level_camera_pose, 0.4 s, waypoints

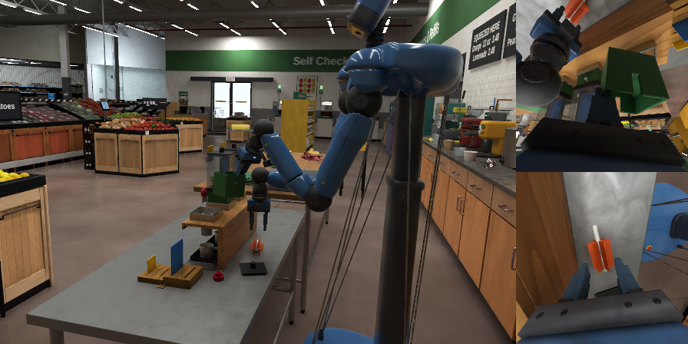R 16 524 1588, -1 100 -1, 100 1 -9, 46. L -65 282 1518, -40 83 40, -78 -8 -62, 3. Base. Camera 634, 0 18 98, 100 -3 0
R504631647499600499600501491046 L484570630460583540422492438003 B500500500

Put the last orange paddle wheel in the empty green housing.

R503636645500600500600500493046 L484570630459582539422490438000
